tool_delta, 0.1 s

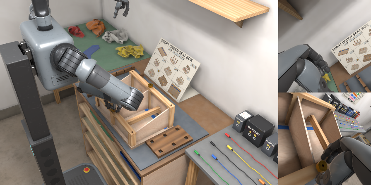R -143 1048 1169, 0 100 0, 94 0 -33, 38, tips 17 20 123, 26 73 125, 6 74 125, -13 40 66. L -95 686 1648, 1 100 0, -83 0 -55, 54, tips 17 13 122, 24 -58 126, 6 -57 124, -12 -33 68. Base. Camera 1196, 0 62 78, 100 -1 0

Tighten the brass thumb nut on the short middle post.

R500500490500500470501t500500500i500500500m500500500r500500500 L500500500500500500499t500500500i500500500m500500500r500499500 B500500500
